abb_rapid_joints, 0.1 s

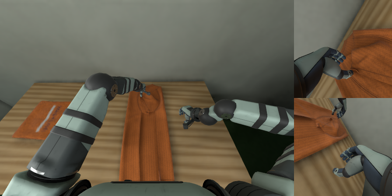R joints 104 63 65 133 53 32 -44, 427 -212 121, -1 0 -100, 97 24 -1, 39, tips 13 13 104, 18 65 105, 4 65 105, -10 66 102. L joints 107 -14 7 64 2 -6 -1, 653 31 72, -1 0 -100, -97 26 1, 40, tips 13 -13 104, 18 -66 105, 3 -65 105, -11 -66 103. Torso joints 761. Base. Head 0 52. Camera 130 -3 687, 61 0 -79, 0 -100 0
T_ROB_R: MoveAbsJ [104.0,63.2,65.0,133.3,52.7,32.4,-43.5], vmax, fine, tool0;
T_ROB_R: g_MoveTo 39.3;
T_ROB_R: Set_thumb [12.6,13.4,104.2];
T_ROB_R: Set_index [17.7,65.4,105.3];
T_ROB_R: Set_middle [3.5,65.2,105.3];
T_ROB_R: Set_ring [-10.5,65.8,102.0];
T_ROB_L: MoveAbsJ [106.7,-14.4,6.9,63.6,2.2,-5.8,-0.9], vmax, fine, tool0;
T_ROB_L: g_MoveTo 39.6;
T_ROB_L: Set_thumb [12.7,-13.2,104.4];
T_ROB_L: Set_index [17.5,-65.6,105.4];
T_ROB_L: Set_middle [3.3,-65.1,105.3];
T_ROB_L: Set_ring [-10.8,-65.7,102.6];
Set_torso [761.0];
Set_base [0.0,0.0,0.0];
Set_head [-0.1,51.9];

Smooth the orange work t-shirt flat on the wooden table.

T_ROB_R: MoveAbsJ [104.5,57.3,65.3,132.1,54.7,33.6,-37.0], vmax, fine, tool0;
T_ROB_R: g_MoveTo 39.7;
T_ROB_R: Set_thumb [12.7,13.3,104.2];
T_ROB_R: Set_index [17.7,66.0,105.3];
T_ROB_R: Set_middle [3.5,65.3,105.3];
T_ROB_R: Set_ring [-10.5,65.9,101.9];
T_ROB_L: MoveAbsJ [105.0,-14.6,6.7,62.3,2.4,-5.5,-1.0], vmax, fine, tool0;
T_ROB_L: g_MoveTo 39.8;
T_ROB_L: Set_thumb [12.8,-13.0,104.4];
T_ROB_L: Set_index [17.5,-65.8,105.4];
T_ROB_L: Set_middle [3.3,-65.4,105.3];
T_ROB_L: Set_ring [-10.8,-65.5,102.5];
Set_base [0.1,0.0,0.0];
Set_head [0.1,52.0];
